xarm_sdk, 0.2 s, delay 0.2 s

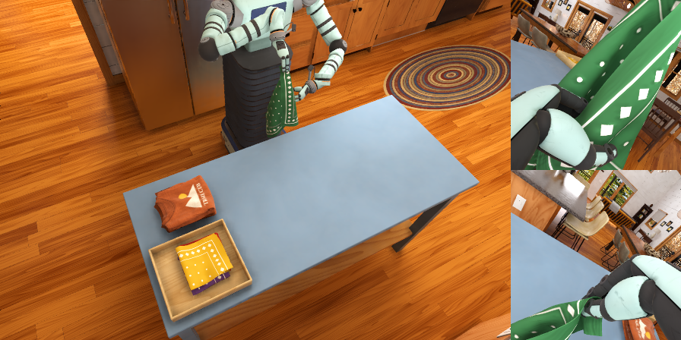R 482 -121 1181, 24 6 -97, 92 -32 21, 0, tips 13 36 105, 17 44 106, 4 39 105. L 442 -76 986, -48 -86 -21, -87 49 0, 20, tips 13 -23 104, 18 -55 105, 3 -56 105. Base. Camera 1439 -755 2098, -50 27 -82, 44 90 3
right.set_servo_cartesian([482.0, -121.3, 1181.1, 167.8, -7.8, 72.5])
right.set_gripper_position(0)
right.move_thumb(13.2, 36.2, 105.3)
right.move_index(17.4, 44.5, 106.1)
right.move_middle(3.6, 38.8, 105.3)
left.set_servo_cartesian([441.6, -75.5, 985.7, 179.6, -78.1, -118.6])
left.set_gripper_position(209)
left.move_thumb(12.6, -23.0, 104.2)
left.move_index(18.0, -55.3, 105.4)
left.move_middle(3.3, -55.6, 105.0)
base.move(0.0, 0.0, 0.0)

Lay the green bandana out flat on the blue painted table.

right.set_servo_cartesian([482.0, -121.3, 1181.2, 167.8, -7.8, 72.5])
right.move_thumb(14.6, 56.4, 97.1)
right.move_index(16.3, 28.0, 98.7)
right.move_middle(3.9, 33.3, 102.2)
left.set_servo_cartesian([440.8, -72.2, 979.5, 179.1, -78.2, -121.2])
left.set_gripper_position(212)
left.move_thumb(12.7, -22.7, 104.3)
left.move_middle(3.3, -55.0, 104.4)
base.move(0.1, 0.1, 0.0)
